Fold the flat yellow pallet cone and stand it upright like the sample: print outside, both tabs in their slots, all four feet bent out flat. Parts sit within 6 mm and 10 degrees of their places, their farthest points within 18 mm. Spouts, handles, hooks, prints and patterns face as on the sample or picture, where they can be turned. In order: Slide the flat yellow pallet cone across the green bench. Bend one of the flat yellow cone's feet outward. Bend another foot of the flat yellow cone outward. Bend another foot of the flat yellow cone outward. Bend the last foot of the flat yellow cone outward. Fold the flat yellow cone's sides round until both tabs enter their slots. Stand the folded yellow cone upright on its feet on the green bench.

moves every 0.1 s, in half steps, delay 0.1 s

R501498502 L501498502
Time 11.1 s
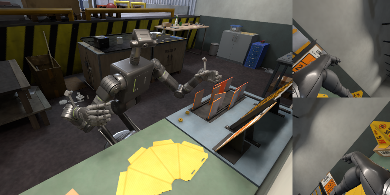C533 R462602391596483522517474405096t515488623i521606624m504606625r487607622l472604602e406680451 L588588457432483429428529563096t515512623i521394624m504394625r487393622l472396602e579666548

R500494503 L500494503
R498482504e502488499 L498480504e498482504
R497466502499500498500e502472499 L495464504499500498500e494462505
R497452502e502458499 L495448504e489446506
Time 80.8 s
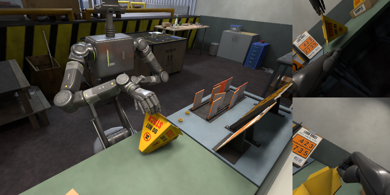C533 R518610397556573461547433443000t517551620i523555626m506542621r489544619l472551610e404613416 L494668475512597477456526586030t555396574i527356597m504347602r482355597l460377585e536639560

R519508411471496480500
R517508425476496483500
R513506446483498488500t505525483e507516509
R508502471489498493500
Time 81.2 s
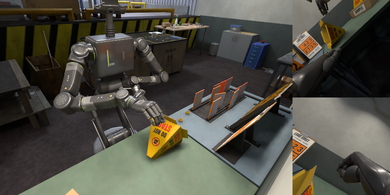C533 R521611379566556450539418459000t515552620i523554626m505540619r489546619l472553610e402618418 L494669475512597477456526586030t555396574i527356597m504347602r482355597l460377585e536639560

hold
Rt504523486i497478490m500501501
Rt503515491i498483493m500503503r500501501
Rt501507495i499488495m499505503r499502501
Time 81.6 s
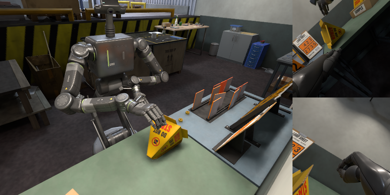C533 R522611377567554449538416461000t516552620i524554626m505541620r489546619l472553610e403618419 L494669475512597477456526586030t555396574i527356597m504347602r482355597l460377585e536639560

R501496504504504499500t500504496i497491496m499507504r499504501l500502500
R502492509512510498500t499488502i496506501m499510503r499512502l500507500
R506486513520520499500t498472505i500517503m499525506r500516501l500518500
R508480519528528500500t498466505i501520503m498528506r500518501l500515500
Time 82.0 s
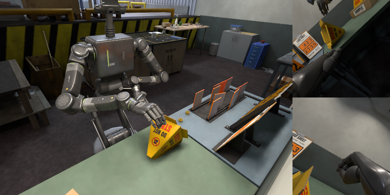C533 R522610378565556449536418455000t515553617i523553625m505543619r487555621l472558610e404618419 L494669475512597477456526586030t555396574i527356597m504347602r482355597l460377585e536639560

R510480525534534501500i501517502m498524505r500511500
R508482527537536501500t499487501i499509500m500510500r500509500l500506499
R510486525537536501500t500497501i498503499m501504500e578494515
R509488524537536501500t501500501
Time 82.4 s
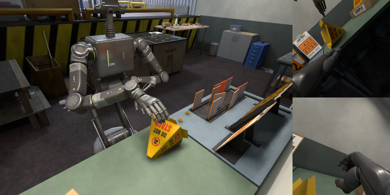C533 R523608383554568450523432430037t513520623i523573627m503571625r488571621l472572609e415619420 L494669475512597477456526586030t555396574i527356597m504347602r482355597l460377585e536639560

R507488522537536501500 L498498501
R506492523538536503500i499499499
R507494522537536501500
R507496522537536501500
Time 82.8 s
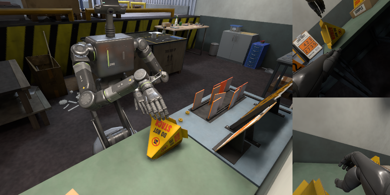C533 R525607387542581458503453412036t514520623i522572626m504572625r488572621l472574609e431616424 L494668475512597477456526586030t555396574i527356597m504347602r482355597l460377585e536639560

R506498521537536501500t501501501
R506500521537536501500
R505504522537536501500e561464525
R505504522537536501500e552454517
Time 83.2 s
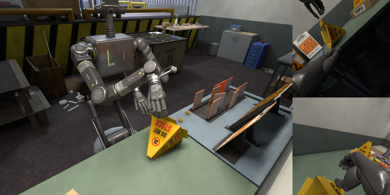C533 R526607392533590471481476405036t515521624i521572626m504572625r488572621l472574609e446612431 L494669475512597477456526586030t555396574i527356597m504347602r482355597l460377585e536639560

R504504518531532501500e539454507
R503504513524522501500e525464503
R500506510518516501500e516474500
R502502509514512499500e509470493
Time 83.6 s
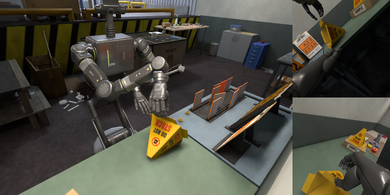C533 R527609396528595485461497408035t515521624i521572626m504572625r488572621l472574609e455603433 L494669475512597477456526586030t555396574i527356597m504347602r482355597l460377585e536640560

R507498512512510498500e493436465
R501506507514514502500e483414450
R494516505518520501500e487430464
R494526505520518499500e498466488
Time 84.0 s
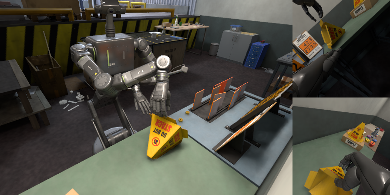C533 R528610398527596490454504411035t515521624i521572626m504572625r488572621l472574609e453593428 L494669475512597477456526586030t555396574i527356597m504347602r482355597l460377585e536639560

R499530506513510500500e498488497
R500530503e496496495
R497528500e492502493
R496516501e493502495
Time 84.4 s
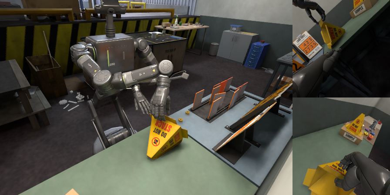C533 R528617399526596495448510415035t515522624i521572626m504572625r488572621l472574609e453588426 L494669475512597477456526586030t555396574i527356597m504347602r482355597l460377585e536640560

R496508501e495500497
hold
R498498501
hold
Rt500502500i500497500m500498500r500499500l500497500
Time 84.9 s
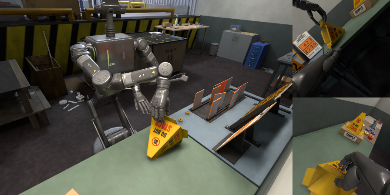C533 R528618399526596496448510415035t515522624i521572626m504572625r488572621l472574609e452588425 L494669475512597477456526586030t555396574i527356597m504347602r482355597l460377585e536639560

Rt500505500i500493500m500495500r500495500l500494500
Rm500495500
Rt500505500i500493500m500495500r500495500l501495500e499492496
Rt500504500i500493500m500495500r500495500l501495500
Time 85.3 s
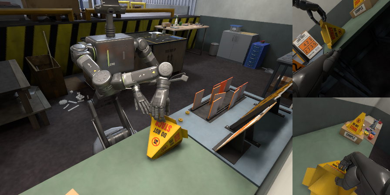C533 R528618399526596496448510415026t515525624i521566626m504568625r488568622l472569609e452588425 L494669475512597477456526586030t555396574i527356597m504347602r482355597l460377585e536639560

Rt500504500i500493499m500495500r500495500l500495500
R498496501t500504500i500493499m500495500r500495500l500496500
Rt500504500i500494500m500495500r500495500l500496500
Rt500505500m500495500r500495500l500496500
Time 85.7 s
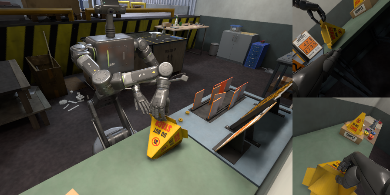C533 R528618399526596496448510415014t515530624i521558625m504561625r488562622l472563609e452587424 L494669475512597477456526586030t555396574i527356597m504347602r482355597l460377585e536640560

Rt500505500i499495500m500495500r500495500l500496500
Rt500505500i499495500m500495500r500495500l500496500
Rt500505500m500494500r500495500l500496500
Rt500504499i500496499m500499500r500493500l500494500
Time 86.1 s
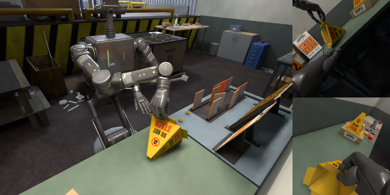C533 R528618399526596496448510415002t515536625i521552626m504554626r488555622l472557609e452587424 L494669475512597477456526586030t555396574i527356597m504347602r482355597l460377585e536640560

Rt502519492i499488495m501496497r500493500l500493500
Rt504533483i498481490m501493495
Rt505538478i498477488m501492495r501493497
Rt505536479i498476487r502493496
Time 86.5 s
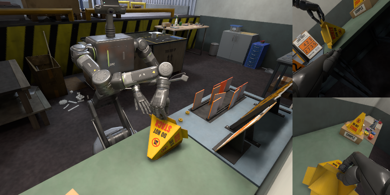C533 R528618399526596496448510415000t516539624i521552626m504551624r487550622l472551609e452587425 L494669475512597477456526586030t555396574i527356597m504347602r482355597l460377585e536640560

Ri497475487m500491496r502493496l501498499
R500498503t504535480i497474487r501495497e499492498
Ri498474486m500492496r500496498e500486497
hold
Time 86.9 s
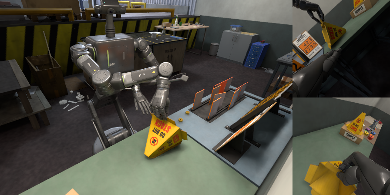C533 R528618399526596496448510415000t516540623i521553626m504550624r488548621l473549608e452587424 L494668475512597477456526586030t555396574i527356597m504347602r482355597l460377585e536640560

R498498501
hold
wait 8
Rt503535480i497473486m501493496
hold
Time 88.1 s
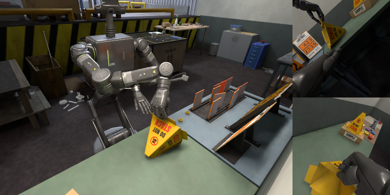C533 R528618399526596496448510415000t516540623i521552626m504550624r487548621l473548608e452586424 L494669475512597477456526586030t555396574i527356597m504347602r482355597l460377585e536639560

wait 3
R496496501
hold
hold
Rt502535480i497473485r501496498
